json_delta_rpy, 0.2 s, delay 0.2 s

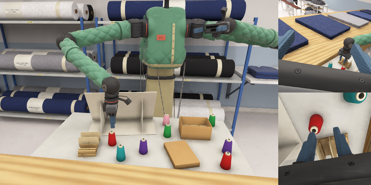R 766 -353 154, 0 0 -100, 100 1 0, 34. L 671 108 612, 64 -76 -7, -76 -64 -10, 110. Base. Camera 1626 -236 653, -93 2 -36, 2 100 0

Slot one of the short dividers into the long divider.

{"right": {"position": {"x": -0.7, "y": -26.3, "z": -0.2}, "rotation": {"roll": -0.4, "pitch": -0.1, "yaw": 0.3}}, "left": {"position": {"x": 0.0, "y": -0.3, "z": 0.0}}}
